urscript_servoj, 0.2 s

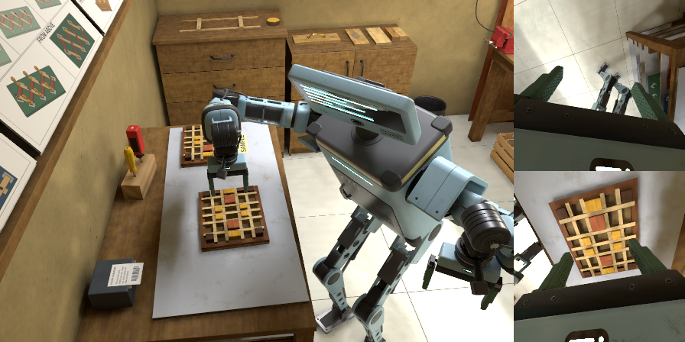R joints 131 45 -81 107 -77 104 2, 475 -212 186, 0 0 -100, 89 -46 0, 90. L joints 67 98 -1 123 118 -115 65, 299 440 249, 0 -1 -100, 47 -88 1, 110. Torso joints 377. Base. Camera 956 653 1057, -44 -64 -63, -81 58 -3
servoj([2.2816, 0.7835, -1.4132, 1.8681, -1.3424, 1.8143, 0.0350]) # right
rq_move(47) # right
servoj([1.1619, 1.7084, -0.0227, 2.1492, 2.0514, -2.0150, 1.1327]) # left
rq_move(0) # left
set_torso([0.377])
set_base([0.000, 0.000, 0.0000])

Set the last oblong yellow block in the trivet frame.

halt
